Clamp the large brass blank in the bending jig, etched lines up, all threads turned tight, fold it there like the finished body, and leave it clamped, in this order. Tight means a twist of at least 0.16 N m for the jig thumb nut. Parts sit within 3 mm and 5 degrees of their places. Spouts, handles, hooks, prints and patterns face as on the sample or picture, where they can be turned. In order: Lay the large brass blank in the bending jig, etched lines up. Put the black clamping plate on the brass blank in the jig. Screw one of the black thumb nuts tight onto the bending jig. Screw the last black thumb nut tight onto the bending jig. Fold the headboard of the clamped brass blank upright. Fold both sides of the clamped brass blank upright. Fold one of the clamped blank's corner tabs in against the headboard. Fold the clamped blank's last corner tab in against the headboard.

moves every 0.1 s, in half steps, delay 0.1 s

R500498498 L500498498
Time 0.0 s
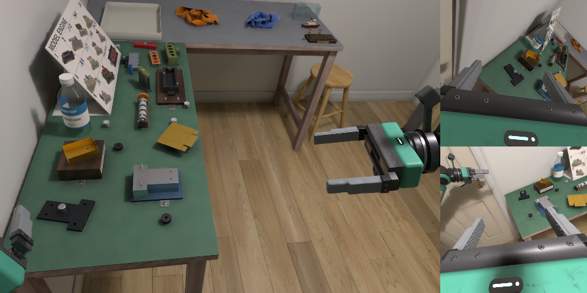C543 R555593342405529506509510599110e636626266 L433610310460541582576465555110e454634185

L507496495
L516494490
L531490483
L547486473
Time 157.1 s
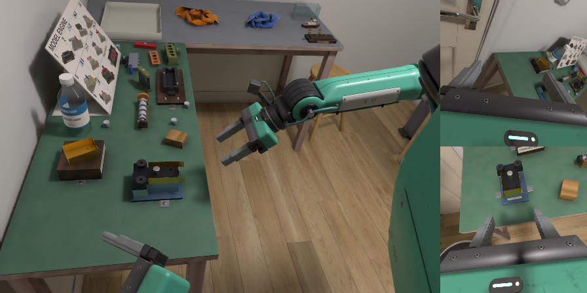C543 R519635388427567489486501599069e649580405 L472603292424541550538465586110e539639197

R485516508501500504460
R472528514499500506460
R458538520499500508467
R452546525500500510500
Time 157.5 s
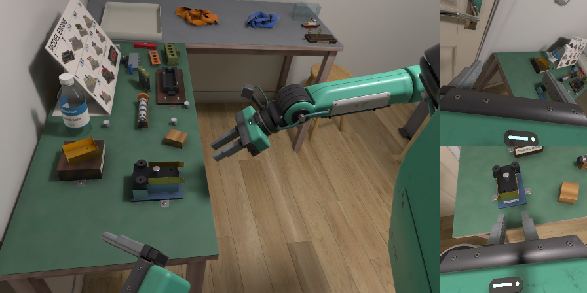C543 R514641390424564489486500599017e646583406 L473603292424541550538465586110e539639197

R452546525500500510500
R454542523498500510500
R457538518499500508500e453518519
R462528508501500506500e460520512
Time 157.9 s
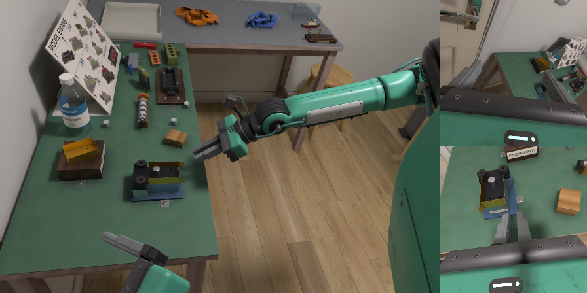C543 R503651396420559489486500599012e636590409 L472603292424541550538465586110e539639197

R469514501e471522504
R481506495e482520497
R489502490e489518492
R496498489e497514491
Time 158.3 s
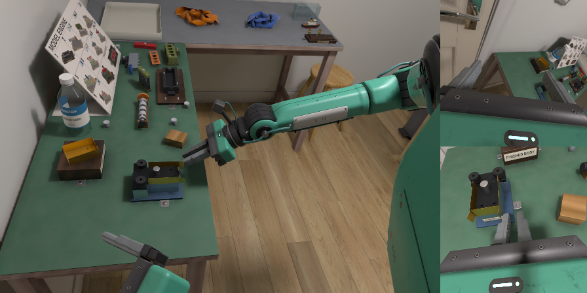C543 R497655396419557489486499599012e630594410 L472603292424541550538465586110e538640197

R500498488e501512492
R502498488e501510492
R500498488e501510492
R500498488e501508494
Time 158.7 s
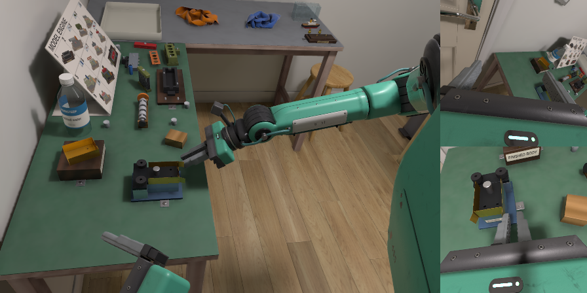C543 R497655395419557489486499599012e630597408 L472603292424541550538465586110e538640197

R500498488e498504498
Re498502500
hold
hold
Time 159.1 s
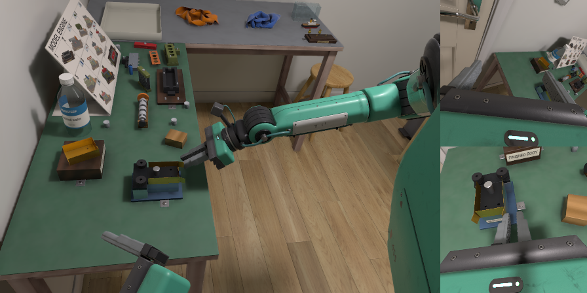C543 R496655394419557490487499599012e630598407 L473603292424541550538465586110e539639197

hold
hold
hold
R502498490
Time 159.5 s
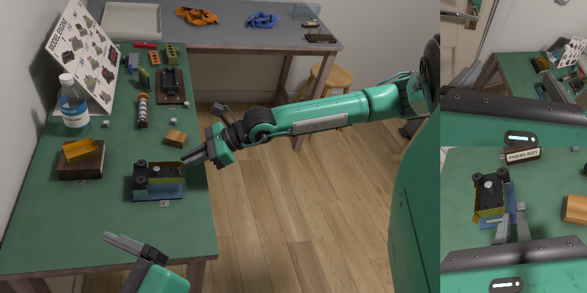C543 R496655394419557490487499599012e630598406 L473603292424541550538465586110e538640197

R500498488
R498498486
R496498485
R494498487
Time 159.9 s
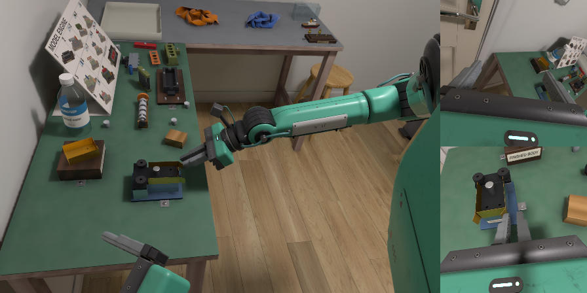C543 R496655393419557490487499599012e630599406 L473603292424541550538465586110e538640197

R492496489
R491496493
R491496495
hold
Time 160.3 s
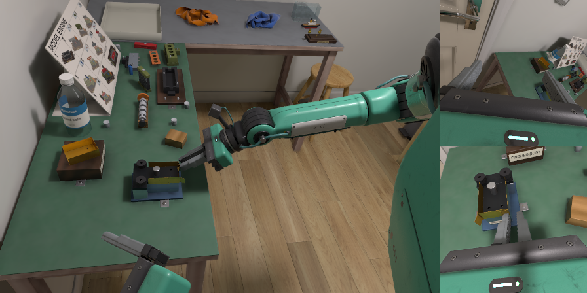C543 R496655392419557490486499599012e629600405 L473603292424541550538465586110e538640197

hold
R493496493
R491496491
R493496491
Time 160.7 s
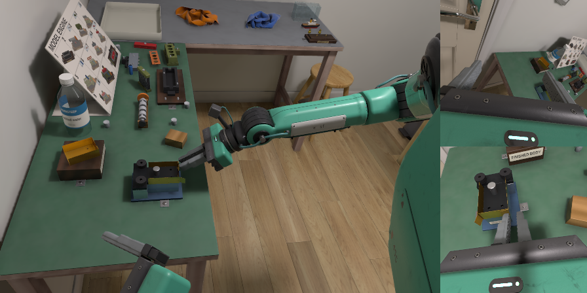C543 R495655392419558489486499599012e629600406 L473603292424541550538465586110e538640197

R498496490
R507498491
R518498489
R530498476
